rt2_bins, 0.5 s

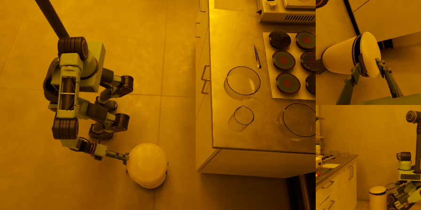R 221 -376 417, 87 -11 -48, 48 -6 88, 53. Camera 473 -618 1772, -5 40 -91, 100 7 -3

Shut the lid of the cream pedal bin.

0 125 128 103 127 125 128 157
